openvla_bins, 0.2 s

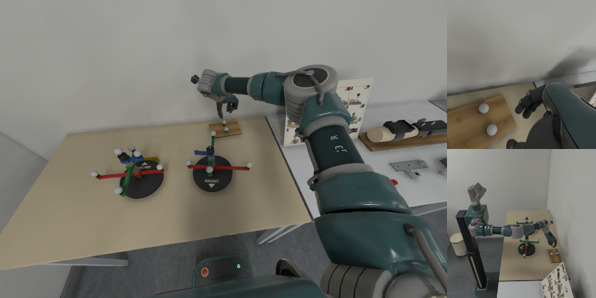R 10 -174 734, 0 61 79, 66 -59 46, 40, tips 15 19 124, 24 74 126, 6 75 125, -9 40 66, -22 40 59. Base. Head -8 52. Camera 632, 0 -61 -79

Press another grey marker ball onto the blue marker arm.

131 138 150 127 131 132 106 128 128 128 128 128 128 128 128 128 128 128 128 128 128 128 128 128 128 128 128
